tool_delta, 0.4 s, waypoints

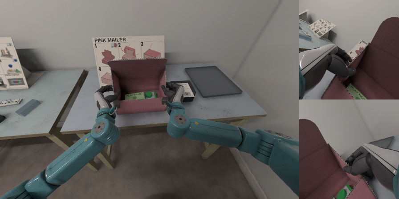R 76 350 432, -52 19 83, 82 -15 55, 2, tips 15 36 124, 21 54 127, 4 52 126. L -164 353 407, 36 20 91, 91 15 -39, 23, tips 16 -28 124, 21 -68 126, 4 -64 125. Base. Head -6 46. Camera 491, 0 72 70, 100 0 0

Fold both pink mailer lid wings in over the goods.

R496499502502498500498t500511496i500489496m500497498 L500500500500500500527t499515500i500489499m500485501 B500500500
